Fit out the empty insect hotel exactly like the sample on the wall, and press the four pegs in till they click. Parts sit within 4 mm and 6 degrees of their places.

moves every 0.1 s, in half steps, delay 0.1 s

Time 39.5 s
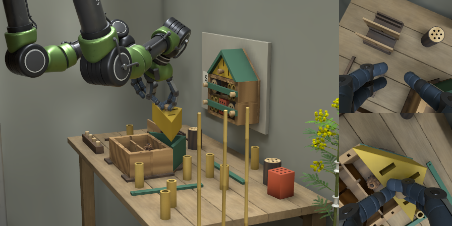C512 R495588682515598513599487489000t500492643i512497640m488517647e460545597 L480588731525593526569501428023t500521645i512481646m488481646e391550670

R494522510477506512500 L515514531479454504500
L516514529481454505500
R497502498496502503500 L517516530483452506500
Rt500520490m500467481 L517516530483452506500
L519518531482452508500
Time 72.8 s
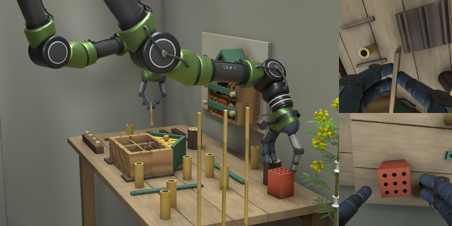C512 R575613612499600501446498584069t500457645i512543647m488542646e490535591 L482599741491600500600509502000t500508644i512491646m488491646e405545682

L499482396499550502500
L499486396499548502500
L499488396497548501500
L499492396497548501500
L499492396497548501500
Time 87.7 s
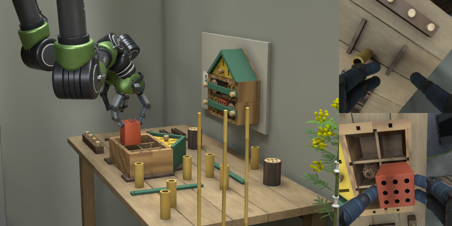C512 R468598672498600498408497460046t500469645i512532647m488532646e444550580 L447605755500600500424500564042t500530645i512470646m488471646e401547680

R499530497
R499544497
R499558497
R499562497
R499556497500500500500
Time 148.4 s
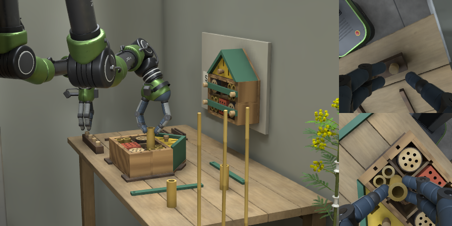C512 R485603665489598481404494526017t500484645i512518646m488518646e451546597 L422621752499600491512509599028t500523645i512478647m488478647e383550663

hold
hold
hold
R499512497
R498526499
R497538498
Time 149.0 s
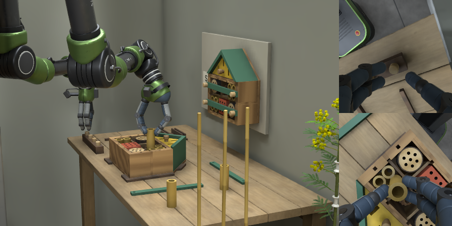C512 R485604665489598481404494526017t500484645i512518646m488518646e451546597 L422621752499600491512509599028t500523645i512478647m488478647e383550663

R496540500
R497534498
R497526498
R497516496
hold
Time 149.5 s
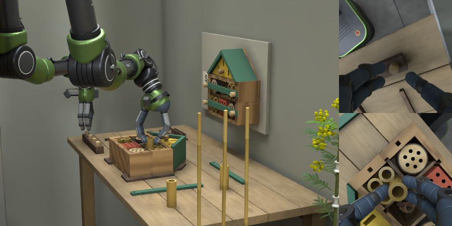C512 R485611665488597481404494526017t500484645i512518646m488518646e451546598 L422621752499600491512509599028t500523645i512478647m488478647e383550663

R499502497
hold
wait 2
Rt500504499i500497499m500497499
R499496497t500501500i500499500m500499500
Rt500498500i500502500m500502500
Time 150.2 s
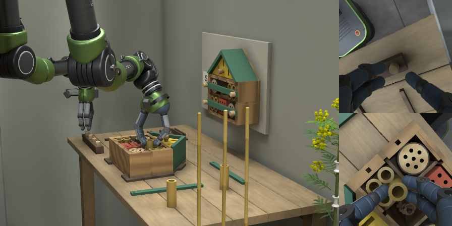C512 R485612665489598481404494526017t500484645i512518646m488518646e451546598 L422621752499600491512509599028t500523645i512478647m488478647e383550663

R499494497t500497500i500503500m500503500
R500488491501502498500t500496500i500504500m500504500
R502478480503506499500t500491500i500508500m500508500
R510470450503516499500t500489500i500508500m500508500
R518466419503526499500
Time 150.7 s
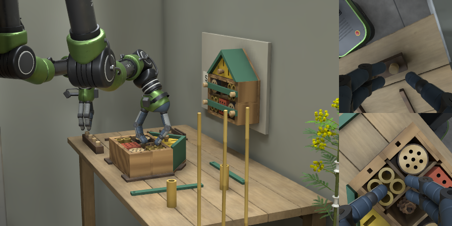C512 R485611665489598482404494527027t500478646i512522646m488522646e451546597 L422621752499600491512509599028t500523645i512478647m488478647e383550663

R524460387502534497500
R527456371502538497500
R529454363502540497500i500501500m500501500
R528454360502542497500
R528458360502542497500 L499498497
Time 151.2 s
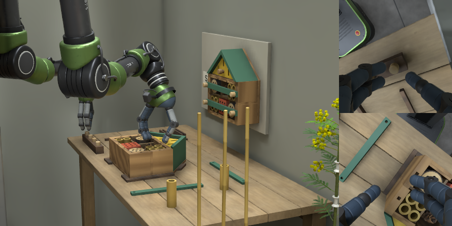C512 R490603644487598487412495547042t500470646i512528646m488528646e448550580 L422621752499600491512509599028t500523645i512478647m488478647e383550663

R529462358502542497500
R529468358500542496500
R530474356500542496500
R530490356499542493500
R528510360499542493500
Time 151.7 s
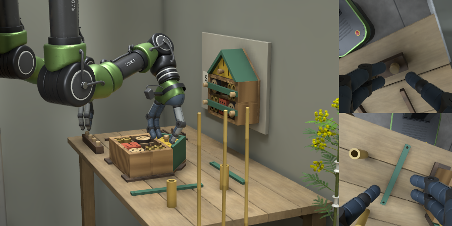C512 R496595616486599493429495571042t500470646i512529646m488529646e440550564 L422621752499600491512509599028t500523645i512478647m488478647e383550663

R525546379498538495500
R519578405499530497500
R512598442499518497500
R505598471
R501570489
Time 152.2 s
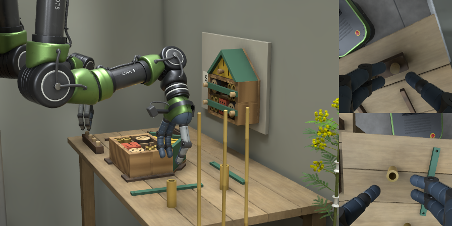C512 R501604594487599497448496586042t500470646i512529646m488529646e430549559 L422621752499600491512509599028t500523645i512478647m488478647e383550663

R497538496
hold
hold
hold
hold
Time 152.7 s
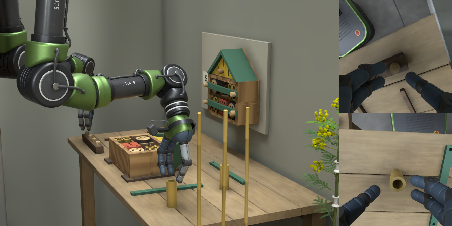C512 R501613593488599497449497586042t500470646i512529646m488529646e430549559 L423621752499600491512509599028t500523645i512478647m488478647e383550663

hold
R500500500
hold
hold
R498500499
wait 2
R496520500t500505500i500495500m500495500
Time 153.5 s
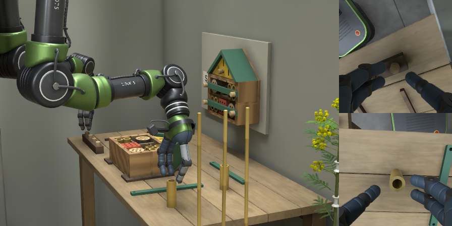C512 R501613593488599497449497586042t500470646i512529646m488529646e430549559 L422621752499600491512509599028t500523645i512478647m488478647e383550663

R494538499500502500500
R492538498t500505500
R495524497t500505500i500495500m500495500
R497508498500500500500t500505500i500495500m500496500
Rt500505500m500495500
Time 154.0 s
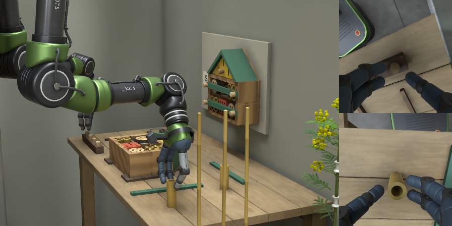C512 R501619593488599496450497587030t500476646i512523646m488523646e430549559 L423621752499600491512509599028t500523645i512478647m488478647e383550663

Rt500505500i500495500m500495500
Rt500505500i500495500m500496500
Rt500505500m500495500
R500498500t500501500i500495500m500500501
R495486509500496500500t500503499i500499500m500498500
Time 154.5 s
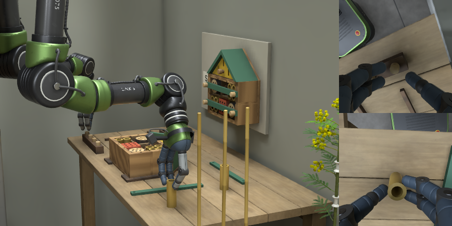C512 R501619593488599496450497586019t500482646i512518647m488518647e430549559 L422621752499600491512509599028t500523645i512478647m488478647e383550663

R490472522500492500500t500506497i500497498m500496498
R475458553500482500500t500509497i500496498m500494498
R462448580500474500500t500506498m500495498
R452442606500468500500t500506498i500495498m500494498
R447440619503464499500t500507498i500494498
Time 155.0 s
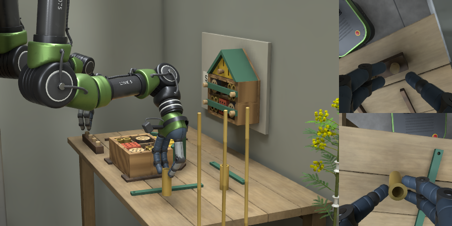C512 R497612602489599495441498581018t500483645i512517646m488518647e432549558 L422621752499600491512509599028t500523645i512478647m488478647e383550663

R444442624508464493500i500493498m500493497
R441444625515462490500t500508497
R439446624518462489500m500493498
R438446626518462489500
R440450627516462493500
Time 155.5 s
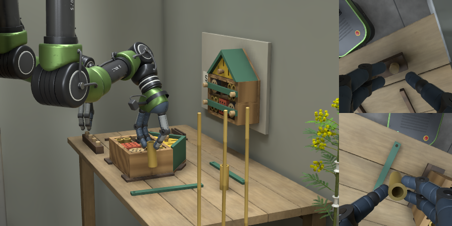C512 R486601627496600499422497563017t500483645i512517646m488517646e438550559 L423621752499600491512509599028t500523645i512478647m488478647e383550663

R441454630512462495500
R442460632508462498500
R441464634504462500500
R438472635499462502500
R438480635495462502500
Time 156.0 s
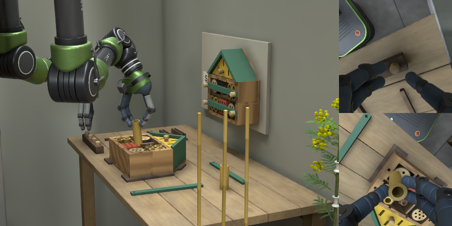C512 R474593654498600504408497540017t500483645i512517646m488518646e444550572 L423621752499600491512509599028t500523645i512478647m488478647e383550663

R441496630486462504500
R447512619478464506500
R459530594478470506500
R471542568484478505500
R482534536492486502500
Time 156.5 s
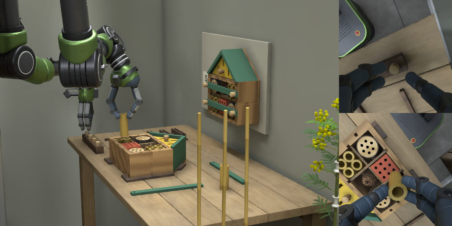C512 R463594678496600491401498517017t500483645i512517646m488518646e444546598 L422621752499600491512509599028t500523645i512478647m488478647e383550663

R491520516
hold
R499500497
hold
hold
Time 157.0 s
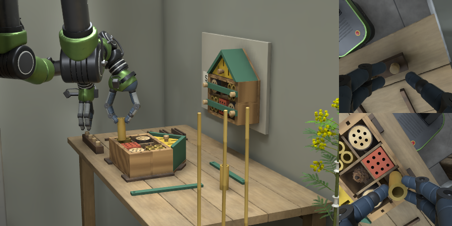C512 R461598681496599488401497513017t500483645i512517646m488518646e444544603 L422621752499600491512509599028t500523645i512478647m488478647e383550663

R502500497503500502500
R505500491507500504500
R506500490509500505500
R505500491
R501504494
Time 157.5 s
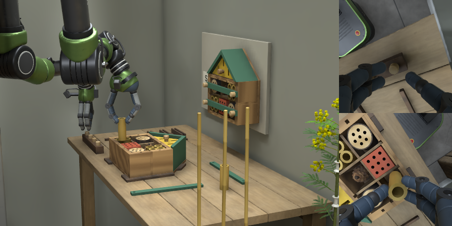C512 R462598681494599492401495512017t500483645i512517646m488518646e444545601 L422621752499600491512509599028t500523645i512478647m488478647e383550663

R500508496
R499512497
R500510500
R499508502
R498504503
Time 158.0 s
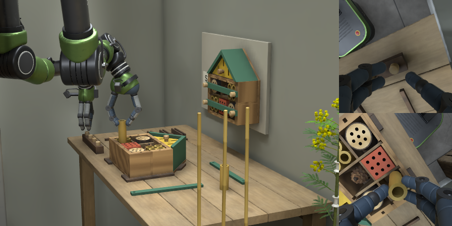C512 R462600681493599492401494512017t500483645i512517646m488518646e444545600 L422621752499600491512509599028t500523645i512478647m488478647e383550663

R496502503
R496504503
R497506501
R498508499
R499508497
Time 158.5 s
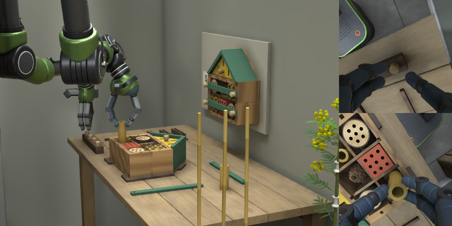C512 R462601682493599492401494512017t500483645i512517646m488518646e444545601 L422621752499600491512509599028t500523645i512478647m488478647e383550663

R499508497
R499508497
R499506497
hold
Rt500507498i500493498m500492497
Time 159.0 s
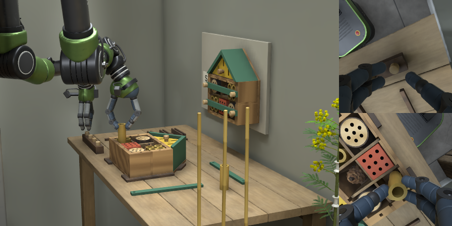C512 R462603682493599492401494512017t500483645i512517646m488518646e444545602 L422621752499600491512509599028t500523645i512478647m488478647e383550663

hold
hold
hold
hold
R500500496
hold
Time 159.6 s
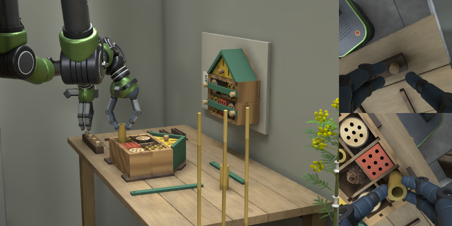C512 R462603682494599492401494512017t500483645i512517646m488517646e444545602 L422621752499600491512509599028t500523645i512478647m488478647e383550663

R500498496
hold
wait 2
R498514495
R498528495
R497542494
